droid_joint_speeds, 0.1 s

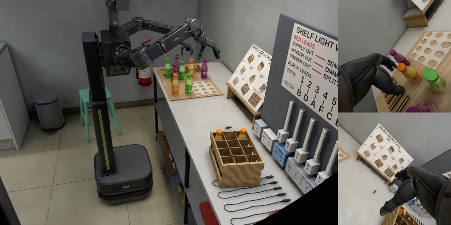R joints 154 72 -128 89 98 -78 14, 499 -443 1252, 0 0 -100, 100 -1 0, 81, tips 13 -10 103, 18 89 104, 3 90 105, -11 90 102, -24 88 86. L joints 97 57 -104 93 80 -47 22, 604 262 1006, 0 0 -100, -94 34 0, 51, tips 12 -8 105, 20 -71 106, 5 -71 105, -9 -34 55, -18 -33 50. Torso joints 747. Base. Camera -53 -1811 1806, 20 83 -52, 97 -24 -1

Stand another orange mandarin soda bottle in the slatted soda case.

[-0.01, -0.01, 0.00, -0.02, 0.01, 0.01, -0.01, 0.00, 0.000, 0.000, 0.000, 0.000, 0.000, 0.000, 0.000, 0.000, 0.000, 0.000, 0.000, 0.000, 0.000, 0.000, 0.000, -0.15, -0.42, 0.04, -0.47, 0.04, 0.08, -0.05, 0.45, 0.000, 0.000, 0.000, 0.000, -0.030, 0.000, 0.000, -0.020, 0.000, 0.000, 0.000, 0.000, 0.000, 0.000, 0.000, 0.000, 0.000, 0.000, 0.00]
